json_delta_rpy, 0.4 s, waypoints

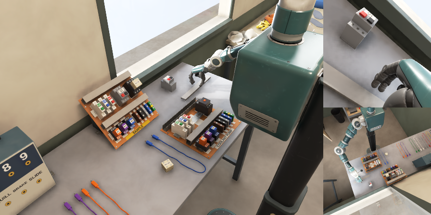R 556 -431 28, 2 -1 -100, 100 6 2, 35, tips 16 24 123, 23 73 125, 6 74 124, -10 40 65, -21 39 59. Base. Camera -97 597 883, 51 -56 -65, -75 -66 -3

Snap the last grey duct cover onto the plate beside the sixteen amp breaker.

{"arm": {"position": {"x": -0.2, "y": 1.5, "z": -17.2}, "rotation": {"roll": 0.1, "pitch": 0.1, "yaw": 0.0}, "grip": 0.40, "thumb": {"thumb_x": -1.0, "thumb_y": -4.0, "thumb_z": 1.0}, "index": {"index_x": 0.0, "index_y": 1.0, "index_z": 0.0}, "middle": {"middle_x": 0.0, "middle_y": 0.0, "middle_z": 1.0}, "ring": {"ring_x": 0.0, "ring_y": 0.0, "ring_z": 0.1}, "little": {"little_x": 0.0, "little_y": 0.0, "little_z": 1.0}}, "base": {"forward": -0.1, "left": -0.2, "turn_left": 0.0}}
